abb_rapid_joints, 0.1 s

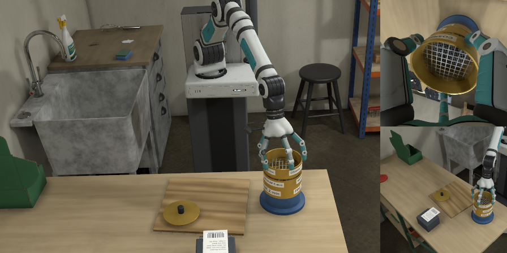R joints -26 37 84 -2 42 -103, 680 296 996, 28 11 -95, -64 76 -11, 127, tips 0 -66 149, 65 -20 148, 41 60 148, -43 61 147, -78 -25 147. Torso joints 686. Camera 2087 262 1972, -85 -16 -51, -13 99 -10
MoveAbsJ [-26.0,36.7,84.2,-2.4,41.6,-103.4], vmax, fine, tool0;
g_MoveTo 126.6;
Set_thumb [0.0,-66.5,148.6];
Set_index [64.9,-20.4,148.3];
Set_middle [40.8,59.8,147.8];
Set_ring [-43.3,61.3,147.2];
Set_little [-78.2,-25.2,146.6];
Set_torso [685.5];

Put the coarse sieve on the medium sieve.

MoveAbsJ [-25.9,37.1,84.5,-2.4,40.9,-103.5], vmax, fine, tool0;
g_MoveTo 111.2;
Set_thumb [0.0,-46.3,147.8];
Set_index [56.1,-18.6,148.1];
Set_middle [33.2,44.7,148.6];
Set_ring [-35.7,49.5,148.1];
Set_little [-78.2,-25.3,146.5];
